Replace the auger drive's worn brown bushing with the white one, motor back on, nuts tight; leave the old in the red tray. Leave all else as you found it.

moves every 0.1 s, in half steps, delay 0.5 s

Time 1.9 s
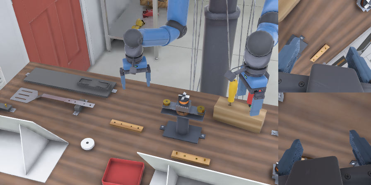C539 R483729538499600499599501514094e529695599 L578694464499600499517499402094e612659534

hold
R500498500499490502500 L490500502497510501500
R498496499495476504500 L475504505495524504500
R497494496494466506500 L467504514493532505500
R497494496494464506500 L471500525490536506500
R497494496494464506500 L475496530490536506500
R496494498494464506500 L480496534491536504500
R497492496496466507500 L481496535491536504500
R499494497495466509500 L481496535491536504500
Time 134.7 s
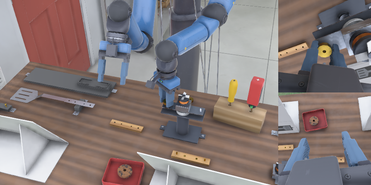C539 R466674474484582446403497524066e490685557 L513716495500600500560500420026e563660557

L500500500500608500500
L500500500500608500500
L500500500500608500500
L500500500500608500500
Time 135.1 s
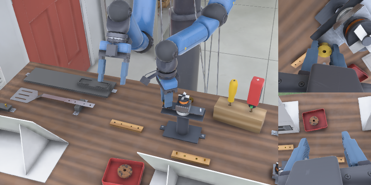C539 R466674474484582446403497524066e490685557 L513717495500600500519500402026e563659557

L500500500500608500500
L500500500500608500500
L500500500500608500500
L498500499500610500500
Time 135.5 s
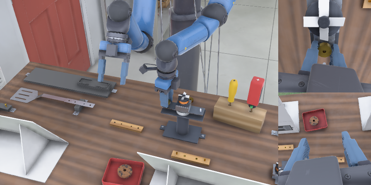C539 R466674474484582446403497524066e490685557 L513717495500600500441500419026e563660557

L498500499500610500500
L498500499500608500500
L498500499500608500500
L498500499500608500500
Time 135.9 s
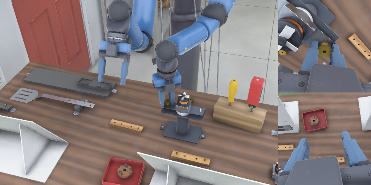C539 R466674474484582446403497524066e490685557 L513717495500600500401500488026e563660557

L498500499500608500500
L498500499500608500500
L498500499500608500500
L498500499500608500500
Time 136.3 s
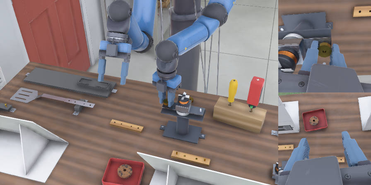C539 R467674474484582446403497524066e490685557 L513717495500600500424500565026e563659557

L498500499500610500500
L498500499500610500500
L498500499500608500500
L498500499500608500500
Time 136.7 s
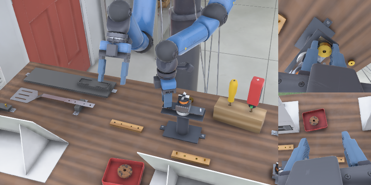C539 R466674474484582446403497524066e490685557 L513717495500600500495500600026e563659557

L498500499500608500500
L500500500500608500500
L500500500500610500500
L500500500500602500510
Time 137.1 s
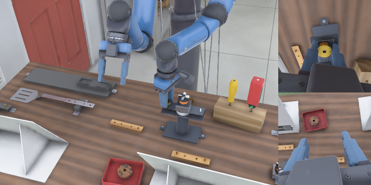C539 R466674474484582446403497524066e490685557 L513717495500600500570500571026e563659557

L500500500500562500509
L500500500500522500500
hold
hold
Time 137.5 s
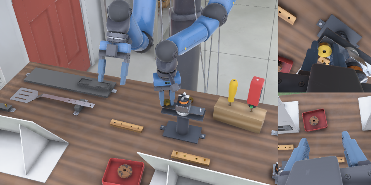C539 R466674474484582446403497524066e490685557 L513717495500600500600500497026e563659557

hold
L499498502500492500500
L499498502500454500500
L500500500500414500500
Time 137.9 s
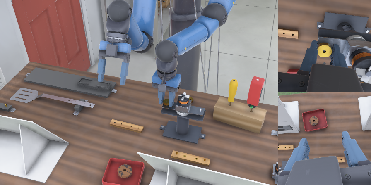C539 R466674474484582446403497524066e490685557 L513717495500600500591500460035e563659557

L500500500500396500500
L500498500500392500500
L500498500500390500500
L500500500500390500500
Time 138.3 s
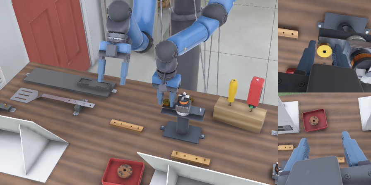C539 R466674474484582446403497524066e490685557 L513717495500600500594500466035e563659557

L502500501500392500500
L502500501500392500500
L499500502500392500500
L499500502500392500500
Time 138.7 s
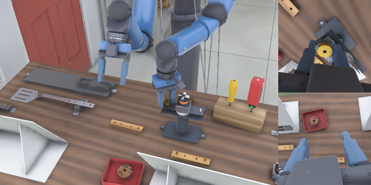C539 R466674474484582446403497524066e490685557 L513717495500600500591500542035e563659557

L500498500500392500500
L500500500500392500500
L500500500500392500500
L502498501500392500500
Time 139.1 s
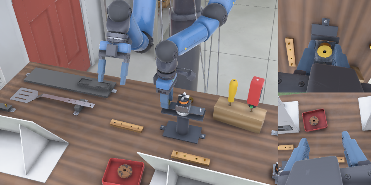C539 R466674474484582446403497524066e490685557 L513717495500600500530500595035e563659557

L502498501500392500500
L500500500500392500500
L500500500500392500500
L500500500500392500500
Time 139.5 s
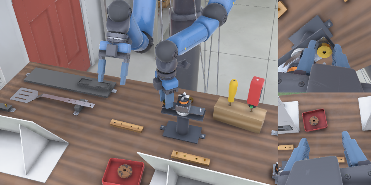C539 R466674474484582446403497524066e490685557 L513717495500600500451500587035e563659557

L499500502500392500500
L499498502500392500500
L500498500500390500500
L500500500499390502500
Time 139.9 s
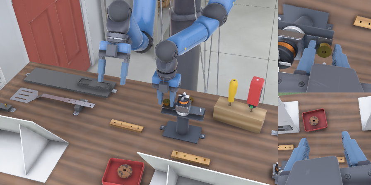C539 R466674474484582446403497524066e490685557 L513717495500600500403500523035e563659557

L502500501499392502500
L502500501500392500500
L500498500500392500500
L500498500500392500500
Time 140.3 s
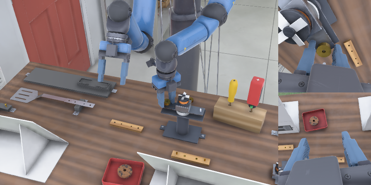C539 R466674474484582446403497524066e490685557 L513717495500600500417500445035e563659557

L500500500500392500500
L500500500500400500500
L500500500500438500500
L499500502500478500500
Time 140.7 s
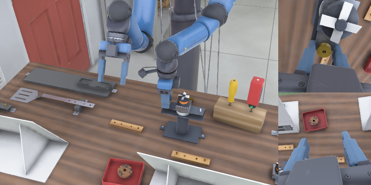C539 R466674474484582446403497524066e490685557 L513717495500600500484500401035e563660557

hold
hold
L502498501500500500484
hold
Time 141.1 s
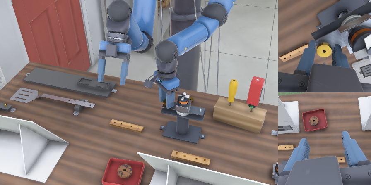C539 R466674474484582446403497524066e490685557 L513717495500600500556500417035e563659557

hold
L500500500
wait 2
L500500500500508500492
L500500500500546500500
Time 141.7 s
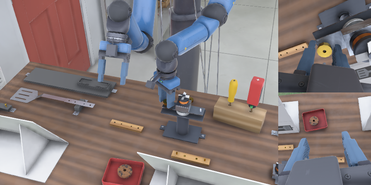C539 R466674474484582446403497524066e490685557 L513717495500600500559500420035e563660557

L500500500500586500500
L500500500500604500500
L500500500500608500500
L500500500500608500500
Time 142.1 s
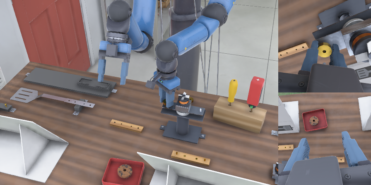C539 R466674474484582446403497524066e490685557 L513717495500600500559500420026e563659557

L500500500500608500500
L500500500500610500500
L500500500500610500500
L500500500500608500500
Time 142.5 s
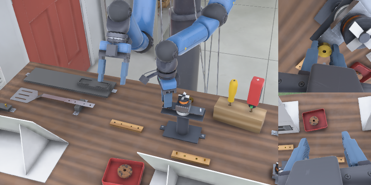C539 R466674474484582446403497524066e490685557 L513717495500600500509500400026e563659557

L500500500500608500500
L500500500500608500500
L498500499500608500500
L498500499500608500500
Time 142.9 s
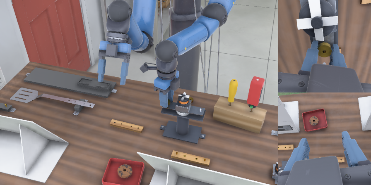C539 R466674474484582446403497524066e490685557 L513717495500600500433500426026e563660557

L498500499500608500500
L498500499500608500500
L498500499500610500500
L498500499500610500500
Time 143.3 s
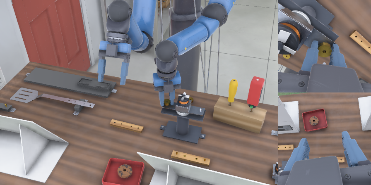C539 R466674474484582446403497524066e490685557 L513717495500600500400500498026e563660557

L498500499500608500500
L498500499500608500500
L498500499500608500500
L498500499500608500500
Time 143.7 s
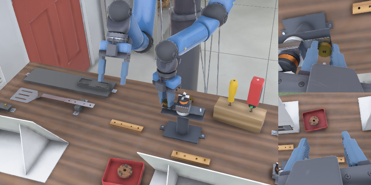C539 R466674474484582446403497524066e490685557 L513717495500600500430500572026e563659557

L498500499500608500500
L498500499500610500500
L498500499500610500500
L498500499500608500500
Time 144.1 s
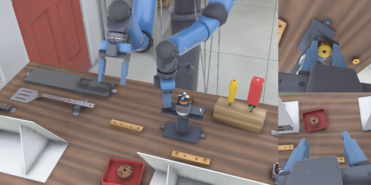C539 R466674474484582446403497524066e490685557 L513717495500600500505500600026e563660557

L500500500500608500500
L500500500500608500500
L500500500500602500510
L500500500500562500509
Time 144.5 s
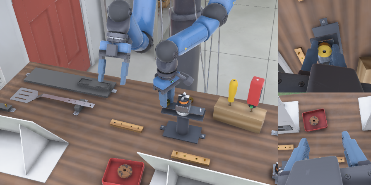C539 R466674474484582446403497524066e490685557 L513717495500600500577500564026e563660557

L500500500500522500500
hold
hold
hold
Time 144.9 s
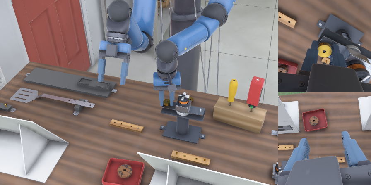C539 R466674474484582446403497524066e490685557 L513717495500600500599500487026e563660557

L499498502500492500500
L499498502500454500500
L500500500500414500500
L500500500500394500500
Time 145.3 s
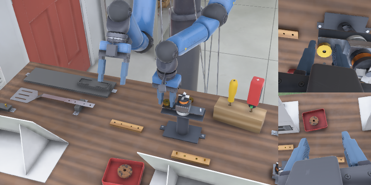C539 R466674474484582446403497524066e490685557 L513717495500600500591500460035e563660557

L500500500500392500500
L500500500500392500500
L502500501500392500500
L502498501500392500500
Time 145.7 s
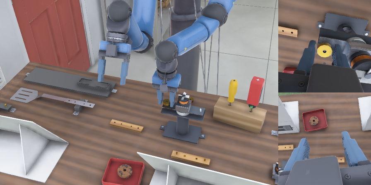C539 R466674474484582446403497524066e490685557 L513717495500600500596500474035e563659557

L500498500500392500500
L500500500500390500500
L499500502500390500500
L499500502500392500500
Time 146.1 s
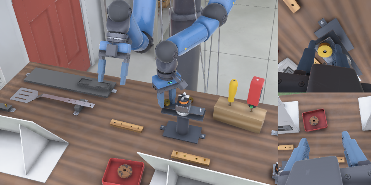C539 R466674474484582446403497524066e490685557 L513717495500600500586500551035e563659557

L500500500500392500500
L500498500500392500500
L500498500500392500500
L500500500500392500500
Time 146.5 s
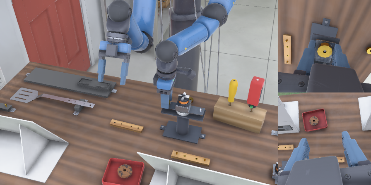C539 R466674474484582446403497524066e490685557 L513717495500600500520500598035e563660557

L502500501500392500500
L502498501500392500500
L500500500500392500500
L500500500499392502500
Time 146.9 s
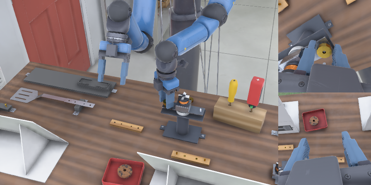C539 R466674474484582446403497524066e490685557 L513717495500600500442500582035e563659557

L499500502499392502500
L502500501500392500500
L500498500500392500500
L500498500500392500500
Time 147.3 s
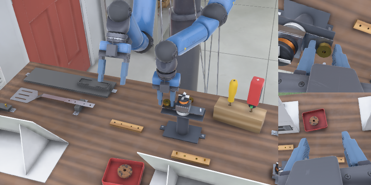C539 R466674474484582446403497524066e490685557 L513717495501600500401501513035e563659557

L500500500500390500500
L500500500500392500500
L500500500499392502500
L499498502499392502500
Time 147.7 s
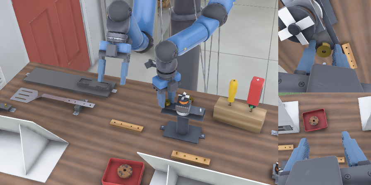C539 R466674474484582446403497524066e490685557 L513717495500600500423500436035e563659557

L501500503500398500500
L502500501500436500500
hold
L500498500
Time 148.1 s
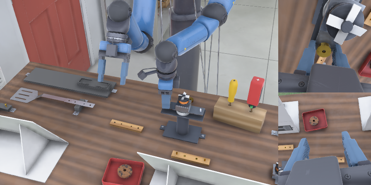C539 R466674474484582446403497524066e490685557 L513717495500600500494500400035e563659557

hold
L500498500500500500477
L500500500
hold
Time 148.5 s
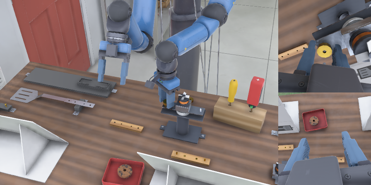C539 R466674474484582446403497524066e490685557 L513717495500600500558500419035e563660557

hold
hold
hold
L500500500500508500500
L500500500500546500500
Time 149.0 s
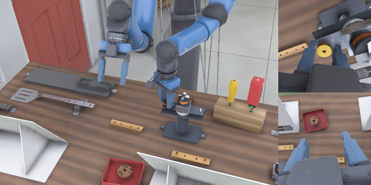C539 R466674474484582446403497524066e490685557 L513717495500600500559500420030e563660557

L500500500500586500500
L500500500500604500500
L500500500500608500500
L500500500500610500500
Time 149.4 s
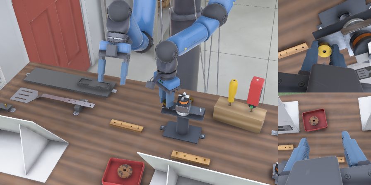C539 R466674474484582446403497524066e490685557 L513717495500600500559500419026e563660557

L500500500500610500500
L500500500500608500500
L500500500500608500500
L501500498500608500500
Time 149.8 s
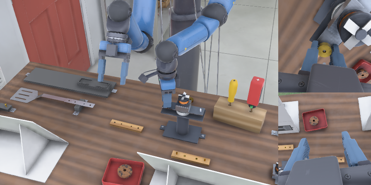C539 R466674474484582446403497524066e490685557 L513717495500600500499500400026e563659557

L501500498500608500500
L501500498500608500500
L499500497500610500500
L498500499500610500500
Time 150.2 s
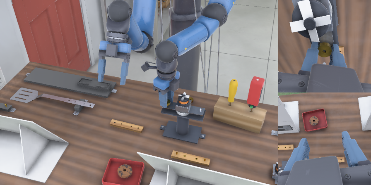C539 R466674474484582446403497524066e490685557 L513717495500600500426500433026e563659557

L498500499500608500500
L498500499500608500500
L498500499500608500500
L498500499500608500500
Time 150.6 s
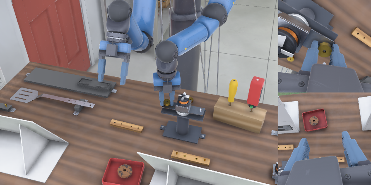C539 R466674474484582446403497524066e490685557 L513717495500600500400500508026e563659557

L498500499500608500500
L498500499500610500500
L498500499500610500500
L498500499500608500500
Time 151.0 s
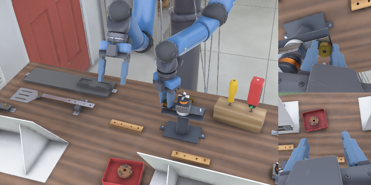C539 R467674474484582446403497524066e490685557 L513717495500600500439500579026e563659557

L497500501500608500500
L497500501500608500500
L497500501500606500500
L497500501500586500500
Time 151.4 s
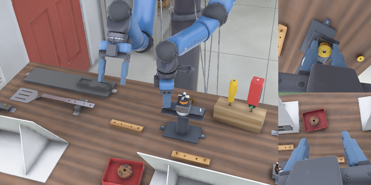C539 R466674474484582446403497524066e490685557 L513717495500600500516500599026e563660557

L499500502500566500500
L499500502500556500500
L499500502500554500500
L499500502500556500500
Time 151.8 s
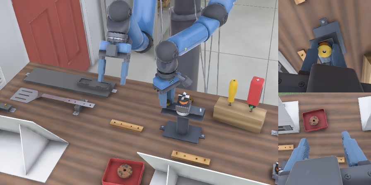C539 R466674474484582446403497524066e490685557 L513717495500600500583500556026e563660557

L499500502500554500500
L500500500500496500500
hold
hold
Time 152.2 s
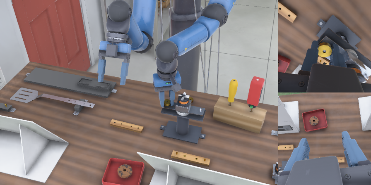C539 R466674474484582446403497524066e490685557 L513717495500600500600500509026e563660557

hold
hold
L500500500500496500516
hold
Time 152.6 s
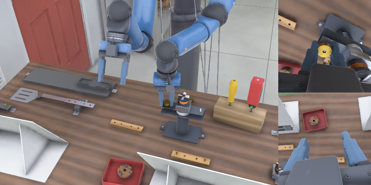C539 R466674474484582446403497524066e490685557 L513717495500600500600500494026e563660557

hold
hold
hold
hold
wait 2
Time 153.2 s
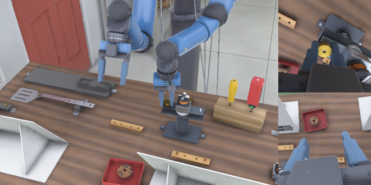C539 R466674474484582446403497524066e490685557 L513717495500600500600500495026e563660557

L499488502
L501478503
L502478501
L500484500500494500500
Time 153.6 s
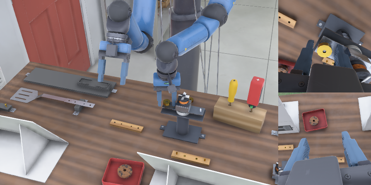C539 R466674474484582446403497524066e490685557 L513717495500600500600500496042e563660557

L500490500500456500500
L500496500500414500500
L500498500500396500500
L500498500500392500500
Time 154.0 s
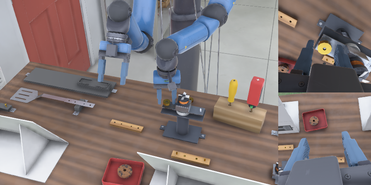C539 R466674474484582446403497524066e490685557 L513714495500600500600500496042e563660557

L499500502502392501500
L499500502502392501500
L502500501500392500500
L503498504500398500504
